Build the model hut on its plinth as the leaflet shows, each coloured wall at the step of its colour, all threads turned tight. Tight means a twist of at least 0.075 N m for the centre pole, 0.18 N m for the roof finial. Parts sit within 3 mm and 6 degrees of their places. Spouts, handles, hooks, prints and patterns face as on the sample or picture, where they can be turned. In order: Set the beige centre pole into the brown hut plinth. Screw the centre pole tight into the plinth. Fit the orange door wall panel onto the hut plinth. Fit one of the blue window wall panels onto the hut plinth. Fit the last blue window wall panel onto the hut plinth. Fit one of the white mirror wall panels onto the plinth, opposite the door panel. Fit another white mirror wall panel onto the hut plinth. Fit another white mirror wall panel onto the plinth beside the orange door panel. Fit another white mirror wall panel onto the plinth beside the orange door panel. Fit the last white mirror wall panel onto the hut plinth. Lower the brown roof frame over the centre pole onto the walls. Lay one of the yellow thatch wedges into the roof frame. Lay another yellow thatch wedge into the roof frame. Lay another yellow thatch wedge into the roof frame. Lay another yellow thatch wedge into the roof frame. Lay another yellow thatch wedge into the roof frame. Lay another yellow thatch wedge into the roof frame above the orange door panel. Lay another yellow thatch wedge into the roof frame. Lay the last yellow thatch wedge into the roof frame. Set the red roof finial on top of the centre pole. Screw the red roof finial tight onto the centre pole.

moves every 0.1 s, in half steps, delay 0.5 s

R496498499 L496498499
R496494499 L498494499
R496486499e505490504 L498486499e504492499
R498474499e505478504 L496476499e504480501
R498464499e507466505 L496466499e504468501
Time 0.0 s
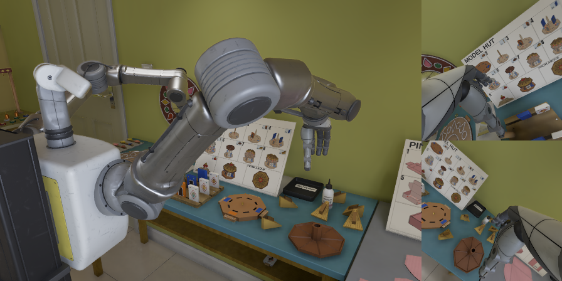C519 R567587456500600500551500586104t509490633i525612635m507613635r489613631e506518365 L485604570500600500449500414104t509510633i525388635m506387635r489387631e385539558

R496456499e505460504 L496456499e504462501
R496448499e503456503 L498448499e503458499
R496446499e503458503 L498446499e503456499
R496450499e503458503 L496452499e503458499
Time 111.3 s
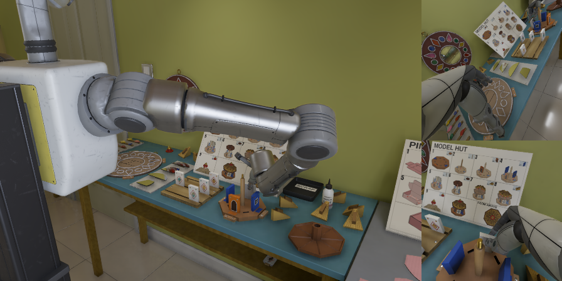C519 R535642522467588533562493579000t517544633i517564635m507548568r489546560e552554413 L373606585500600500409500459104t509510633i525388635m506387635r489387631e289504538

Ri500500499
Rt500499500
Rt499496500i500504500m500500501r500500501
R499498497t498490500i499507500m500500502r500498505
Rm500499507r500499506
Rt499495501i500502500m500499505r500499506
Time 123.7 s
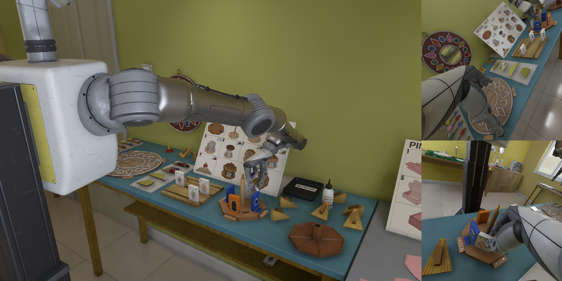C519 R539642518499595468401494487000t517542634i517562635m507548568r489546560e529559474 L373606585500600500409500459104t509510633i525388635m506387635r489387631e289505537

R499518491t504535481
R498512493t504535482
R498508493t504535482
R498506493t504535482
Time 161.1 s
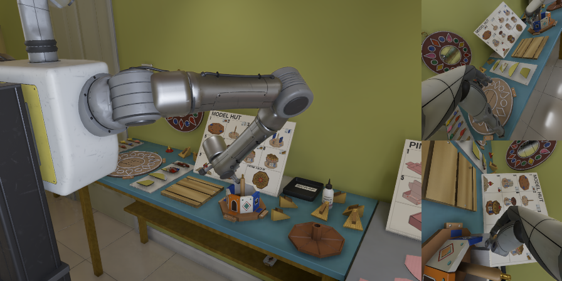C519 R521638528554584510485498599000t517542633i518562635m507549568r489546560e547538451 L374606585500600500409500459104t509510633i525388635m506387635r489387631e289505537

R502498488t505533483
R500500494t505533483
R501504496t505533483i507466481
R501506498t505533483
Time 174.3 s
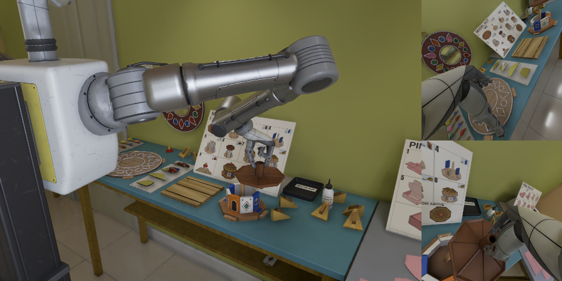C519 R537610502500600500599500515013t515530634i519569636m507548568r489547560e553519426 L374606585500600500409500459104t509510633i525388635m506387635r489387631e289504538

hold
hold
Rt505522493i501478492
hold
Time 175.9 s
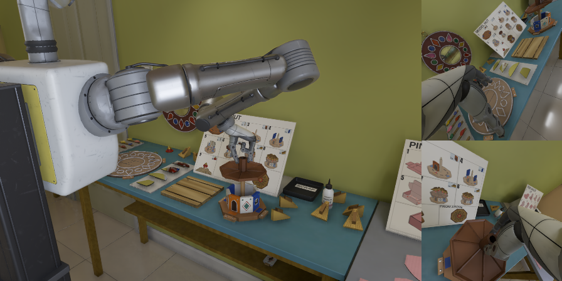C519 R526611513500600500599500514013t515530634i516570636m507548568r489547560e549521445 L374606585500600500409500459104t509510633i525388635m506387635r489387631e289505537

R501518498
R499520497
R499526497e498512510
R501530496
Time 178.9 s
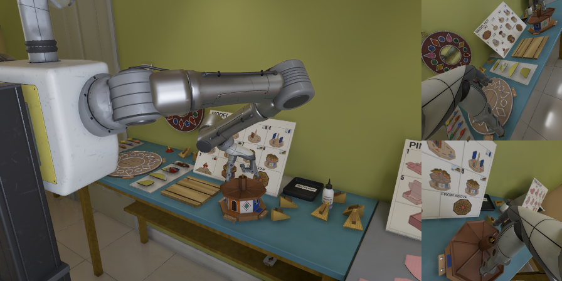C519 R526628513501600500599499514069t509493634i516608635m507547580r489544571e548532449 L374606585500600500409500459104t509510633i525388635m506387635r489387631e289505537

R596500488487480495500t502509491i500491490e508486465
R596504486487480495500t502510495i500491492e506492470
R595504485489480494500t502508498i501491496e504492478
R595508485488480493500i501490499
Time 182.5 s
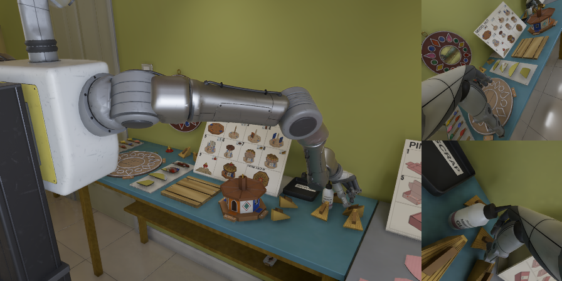C519 R622652498535588469566500575010t517532622i518569624m507547580r489544571e550549438 L374606585500600500409500459104t509510633i525388635m506387635r489387631e289505537

Rt500503500i500497500
Rt501505500i501495500
hold
Rt501505500i501495500
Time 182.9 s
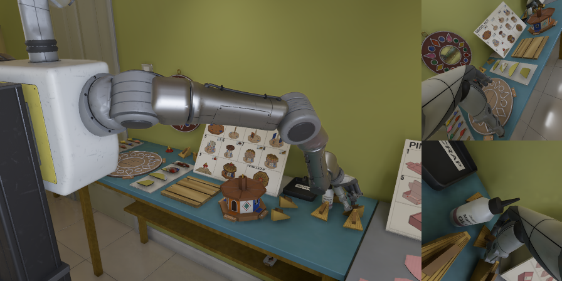C519 R623655498535588469566500575010t517532622i518569624m507547580r489544571e549552438 L374606585500600500409500459104t509510633i525388635m506387635r489387631e289505537

Rt501505500i500495500
Rt501505500i500495500
Rt500502499i500498498
Rt500505498i501495497m500500497r500500498
Rt501508496i502492495r500500497
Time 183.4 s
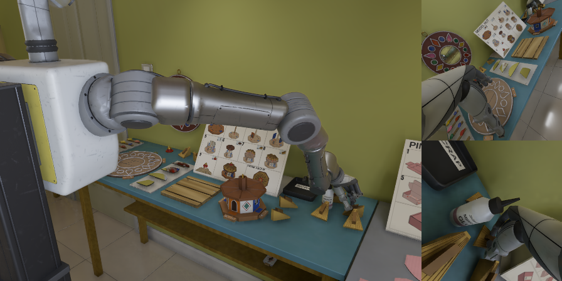C519 R623655498535588469566500575003t517537622i519564624m507547580r489544571e549552438 L374606585500600500409500459104t509510633i525388635m506387635r489387631e289505537

Rt500508497i501492496m500500496r500500497
Rt500508497i501491496m500500497r500500497
Rt500508498m500500497r500500497
Rt500508498m500500497r500500497
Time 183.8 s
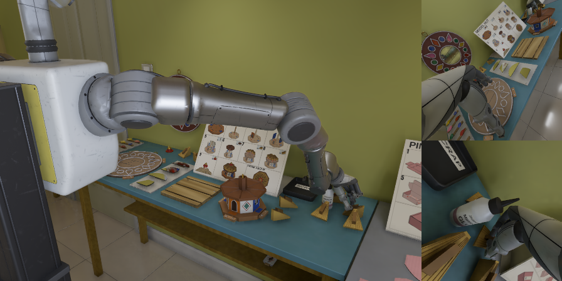C519 R623655498535588469566500575000t518539622i519562624m507547580r489544571e549552438 L374606585500600500409500459104t509510633i525388635m506387635r489387631e289505537

Rt500508497m500500497r500500497
R499490497t500509497m500500497r500501497
R499474497t500509497m500500497r500501497
R496450499500502500500t500508497m500500497
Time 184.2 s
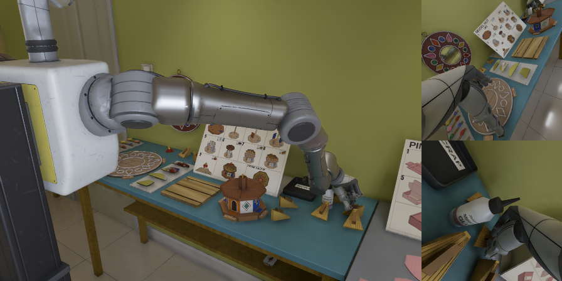C519 R623655498535588469566500575000t518539622i519561623m507547575r489544567e549552438 L374606585500600500409500459104t509510633i525388635m506387635r489387631e289505537

R489426502500504500500t500508497m500501497r500501498
R476410506500510500500t500508497e510422497
R464402512500518500500t500508497r500501499e506416506
R448402520499528502500t500509497r499501499e498420512
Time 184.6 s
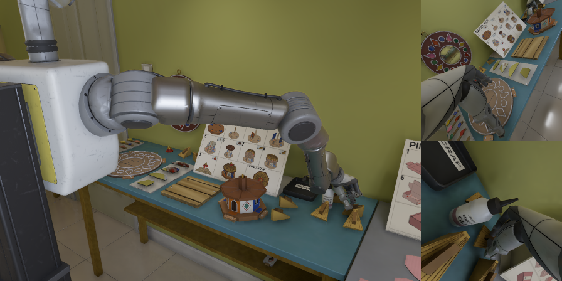C519 R623654498535588469566500575000t518539622i519561623m507547571r489544563e550552438 L374606585500600500409500459104t509510633i525388635m506387635r489387631e289505537

R432412522497534501500t500508497e493434525
R417434530497542501500t500508497e486450544
R402468535497548501500t500508497e481482570
R395494539497554501500t500508497e474500584
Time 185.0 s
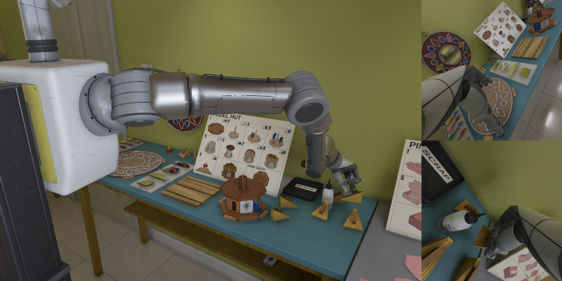C519 R620638499534588468570499572000t518539622i519561623m507548568r489546561e552539435 L374606585500600500409500459104t509510633i525388635m506387635r489387631e289505537

R393508538498556499500t500508497e469516591
R392508540498556499500t500508497e464522593
R391510537497554501500t500508497e459522589
R392510535497554501500t500508497
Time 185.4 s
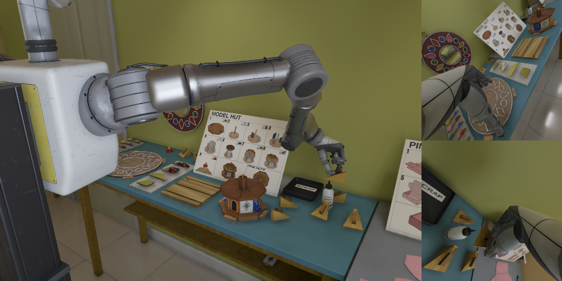C519 R608622503526589461584499555000t518539622i519561623m507548568r488546560e551524438 L374606585500600500409500459104t509510633i525388635m506387635r489387631e289505537

R393510536497554501500t500508497
R393510536499556502500t500508497
R392512535500556500500t500508497e447536577
R397510533498552499500t500508497e445532570
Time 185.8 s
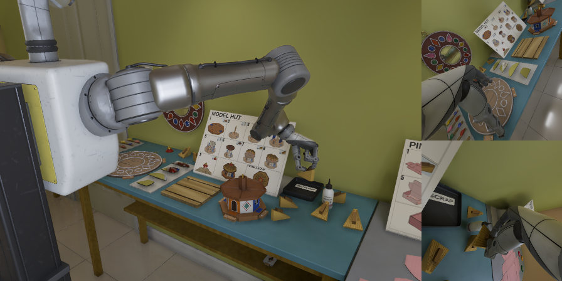C519 R582623512507589454599499513000t518539622i519561623m507548568r488546560e546525455 L374606585500600500409500459104t509510633i525388635m506387635r489387631e289505537

R402508531497548501500t500508497e449536560
R417508523499542502500t500508497e458532546
R443506516499530502500t500508497e466522535
R468504507499518502500t499508497e477518522
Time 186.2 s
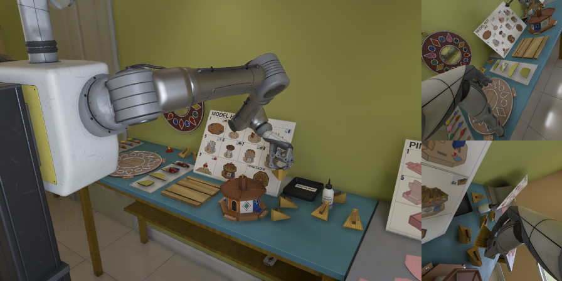C519 R558625519488589455596500473000t518539622i519561623m507548568r488546560e537531470 L373606585500600500409500459104t509510633i525388635m506387635r489387631e289505537

R487500502t499508497
Rt499508497
Rt499508497
Rt499508497
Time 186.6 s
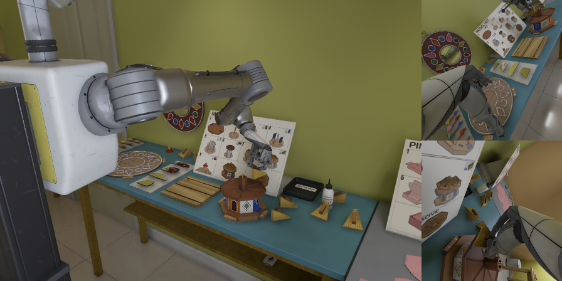C519 R539627526474588461583499444000t518539622i519561623m507548568r488546560e528536481 L373606585500600500409500459104t509510633i525388635m506387635r489387631e289505537

Rt499508497
Rt499508497
R501500496t499508497
Rt499508497
Rt499508497
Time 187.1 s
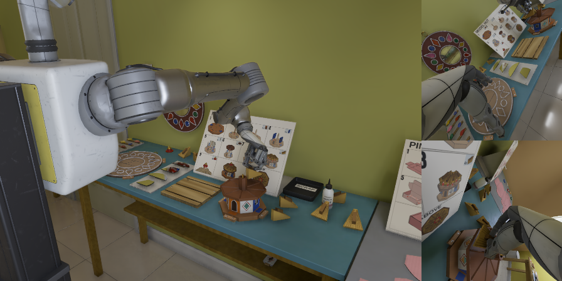C519 R536627527472588462580499440000t518539622i519561623m507548568r488546560e526537484 L373606585500600500409500459104t509510633i525388635m506387635r489387631e289505537

R501498496t499508497
Rt499509497
R499500496t499509497
R493506489501502498500t499508497
R490512481499504497500t499508497
R488518479t499508497
R492520482t499509497
R493518489t499509497
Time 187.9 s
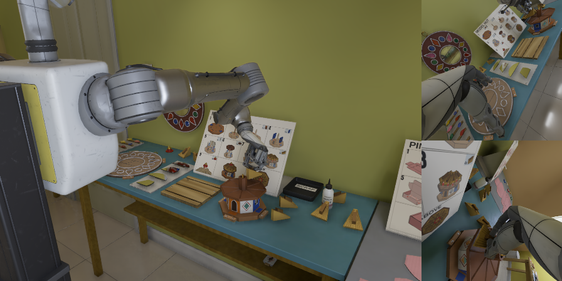C519 R536627527472588462580499440000t518539622i519561623m507548568r488546560e526538484 L373606585500600500409500459104t509510633i525388635m506387635r489387631e289505537

R498512495t499508497
R499506496t499508497
Rt499509497
Rt499508497
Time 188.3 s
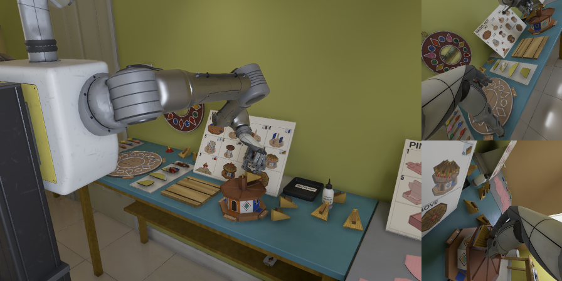C519 R534630524472588462579498438000t518539622i519561623m507548568r488546560e527539483 L373606585500600500409500459104t509510633i525388635m506387635r489387631e289505537

Rt499508497
Rt499506498i501494497
Rt500502499i501498499
Rt500499500i500501500
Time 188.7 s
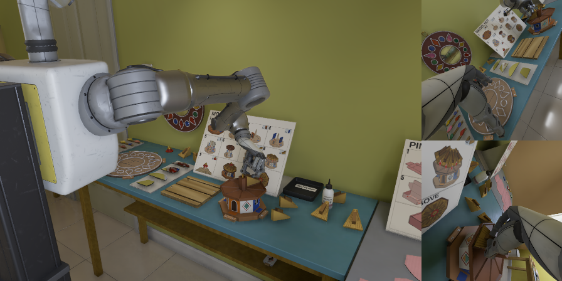C519 R534633523472588462579498438000t518539622i519561623m507548568r488546560e527540482 L373606585500600500409500459104t509510633i525388635m506387635r489387631e289505537

hold
Ri500501500
Rt500499500i500501500
Rt499497500i499503500
Rt499494500i499507500m500499504r500499503
Ri498508500m500499507r500499506
Rt500498500m500498508r501499506
Ri499503501m500500506r501499506
Rm500500505r500499505
R501496498i500500501r500499504
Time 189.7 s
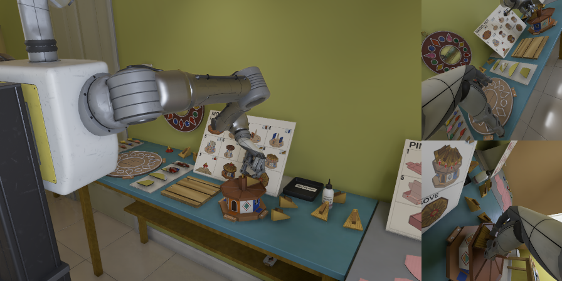C519 R533633523472588462579498438003t517537622i519563623m507548568r488546560e527540482 L373606585500600500409500459104t509510633i525388635m506387635r489387631e289505537

R505484504
R513470505500502500500i500499500
R531470484500508500500i500498500
R550480456502516501500
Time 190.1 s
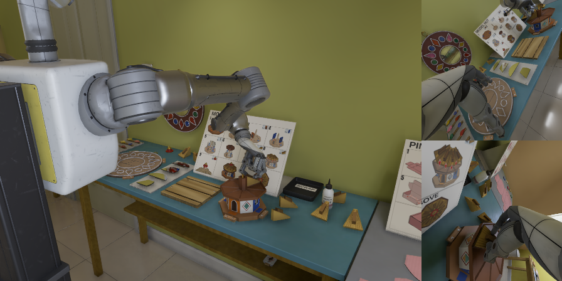C519 R533633523472588462579498438011t517532622i518571623m507546577r489545567e527540482 L373606585500600500409500459104t509510633i525388635m506387635r489387631e289505537

R567498433502522501500e540494453
R576514419502524501500e540500447
R575532416501524503500e535516451
R569546421502524501500
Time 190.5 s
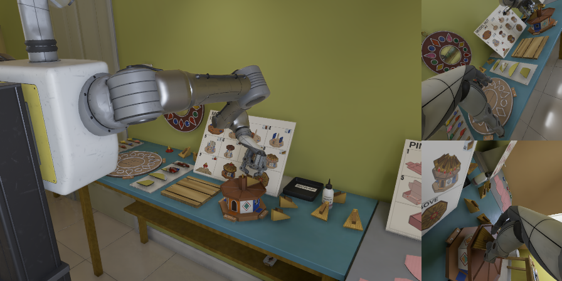C519 R535630524472588462578498438011t517532622i518571624m507547580r489544571e527539482 L373606585500600500409500459104t509510633i525388635m506387635r489387631e289505537

R552562438500520500500
R535570457500512500500
R519562477500506500500
R508544490501502498500
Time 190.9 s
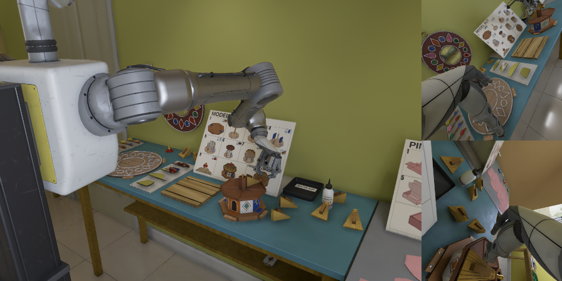C519 R548629512466588467568499427010t517532622i518570624m507547580r489544571e536537472 L374606585500600500409500459104t509510633i525388635m506387635r489387631e289504537

R499520497
R499504497
hold
hold
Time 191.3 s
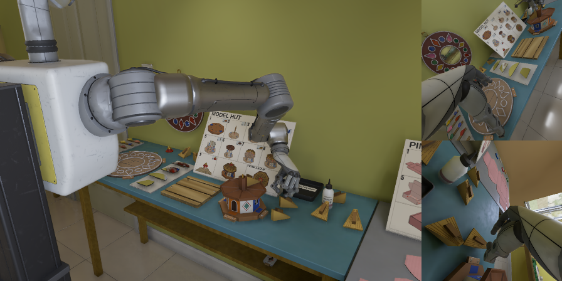C519 R559642499461588473557500418010t517532622i518570624m507547580r489544571e539545465 L374606585500600500409500459104t509510633i525388635m506387635r489387631e289505537

R494508494
R487516489
R486522486
R489522490503500499500
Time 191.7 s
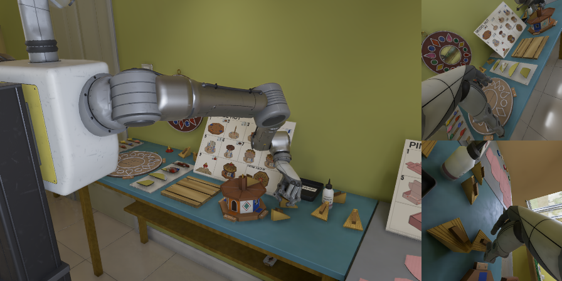C519 R560648498461588473556500417010t517532622i518570624m507547580r489544571e538550466 L374606585500600500409500459104t509510633i525388635m506387635r489387631e289505537

R490518492
R492514493
R496506494500500500500
hold
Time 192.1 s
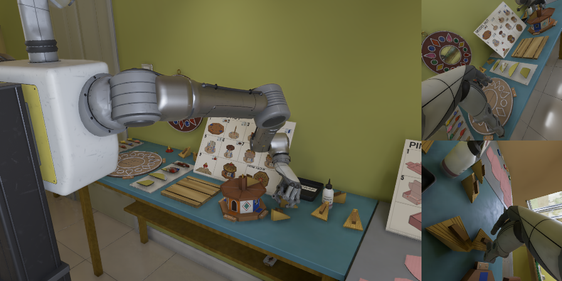C519 R559650498461588473557500418010t517532622i518570624m507547580r489544571e538551465 L374606585500600500409500459104t509510633i525388635m506387635r489387631e289505537

R501500498
hold
hold
Ri500498500
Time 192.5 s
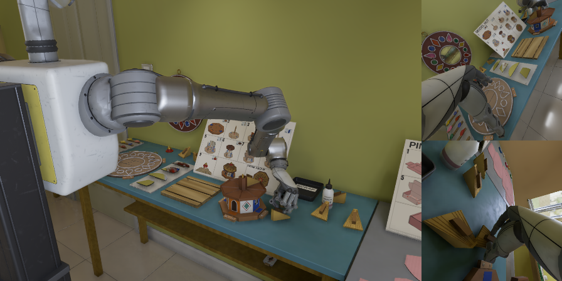C519 R557654496462589474557500418010t517532622i518570624m507547580r489544571e538553464 L374606585500600500409500459104t509510633i525388635m506387635r489387631e289505537

Rt501504501i501495500
Ri501495500
Rt501505500i501494500
Rt501505500i500495500
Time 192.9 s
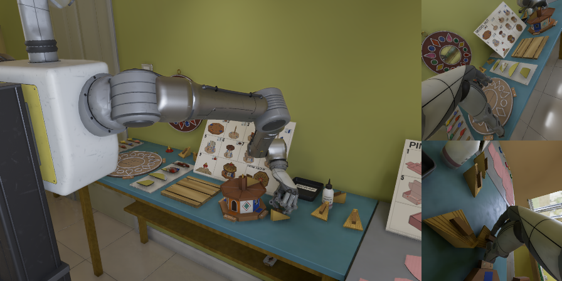C519 R557655496462589474557500418010t517532622i518569624m507547580r489544571e538553464 L374606585500600500409500459104t509510633i525388635m506387635r489387631e289505537

Rt501506500i500495500
Rt500502499i500498499
Rt500504498i501495497m499500499r500500499
Rt501507496i502492495m500500497r500500497
Rt501509497i502491496m500500496
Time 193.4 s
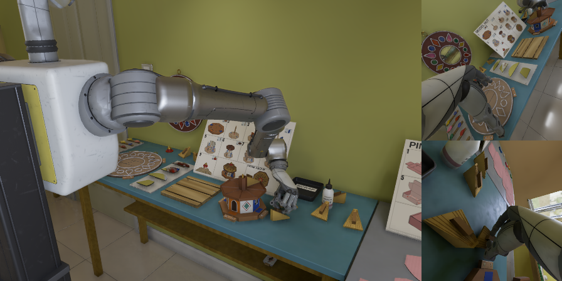C519 R557655496462589474557500418003t517536623i519564624m507547580r489544571e538553464 L374606585500600500409500459104t509510633i525388635m506387635r489387631e289505537

Rt500508497r500500497
Rt500508497m500500497r500500497
Rt501508497m500500497r500500497
Rt501508497m500500497r500501497
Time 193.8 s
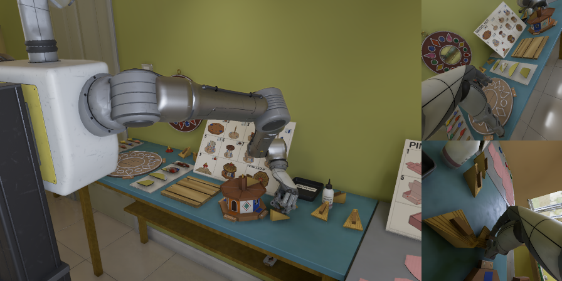C519 R557655496462589474557500418000t518538622i519562624m507547579r489544571e538553464 L373606585500600500409500459104t509510633i525388635m506387635r489387631e289505537

R499496497t501508497m500500497r500501497
R499480497
R499462497t501508497m500500497r500501497e506470500
R499440496
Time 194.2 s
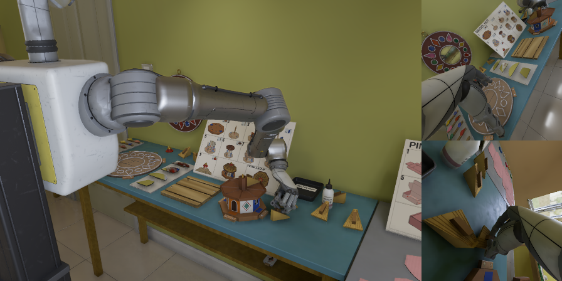C519 R557655496462589474557500418000t518539622i520561624m507547576r489544567e538553464 L374606585500600500409500459104t509510633i525388635m506387635r489387631e289505537

R498422499
R495410502499496502500t501508497m500501499r500501499
R487402512499488502500
R466406535500468500500
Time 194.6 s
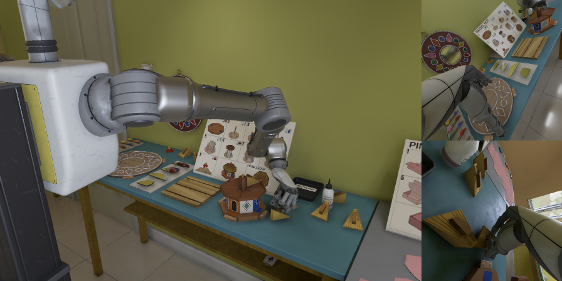C519 R557653496462589474557500418000t518539622i520561624m507547571r489545563e539552464 L374606585500600500409500459104t509510633i525388635m506387635r489387631e289505537

R446416557498450499500e481444536
R430428570497438501500e469448551
R424440577497432501500
R419456577497428501500
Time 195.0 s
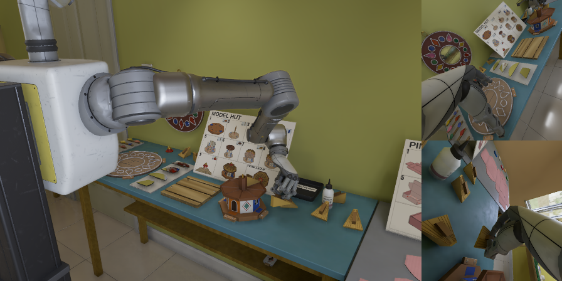C519 R556638496462589474558500418000t518539622i520561624m507547569r489546561e543539461 L374606585500600500409500459104t509510633i525388635m506387635r489387631e289504537

R420472575498428499500
R420486573500430500500
R426500569502434501500e458500553
R450536546502454501500e465520543
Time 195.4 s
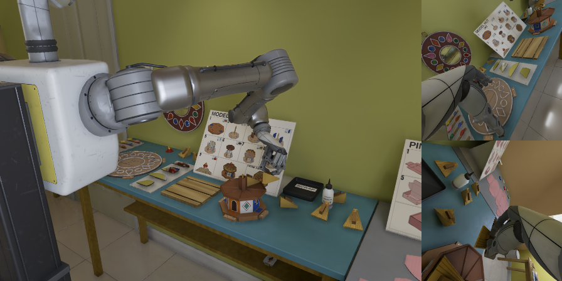C519 R547620507473589462581500442000t518539622i520561624m507548568r489547560e540526465 L374606585500600500409500459104t509510633i525388635m506387635r489387631e289505537

R478566520501478503500
R497568503
R501550498502500501500
R501526496
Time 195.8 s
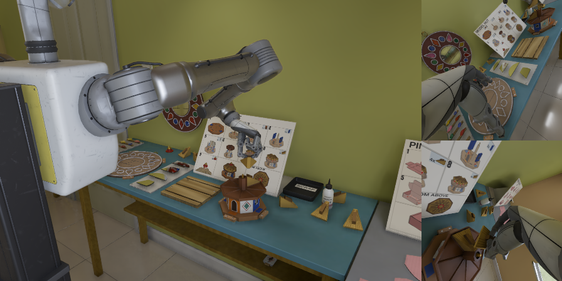C519 R530613523497588452600499492000t518539622i520561624m507548568r489547560e532522477 L373606585500600500409500459104t509510633i525388635m506387635r489387631e289505537

hold
hold
hold
R501500496501502498500
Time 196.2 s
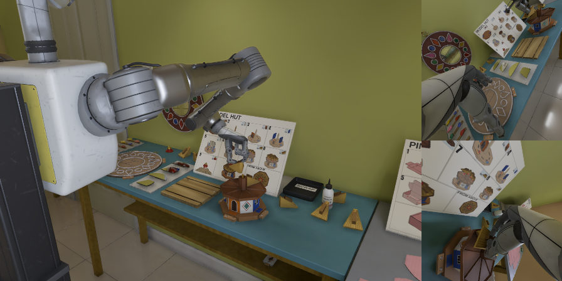C519 R523624530507588452599500514000t518539622i520561624m507548568r489547560e527528483 L373606585500600500409500459104t509510633i525388635m506387635r489387631e289505537

R502502494499504496500
R500502494500504494500
R500502494500502494500
R500506489500502494500
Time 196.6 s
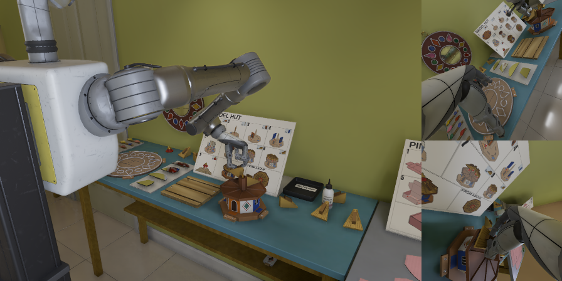C519 R523627530507588453599500514000t518539622i520561624m507548568r489547560e527531483 L373606585500600500409500459104t509510633i525388635m506387635r489387631e289505537

R501512485499504496500
R502518484
R502522482
R501520485
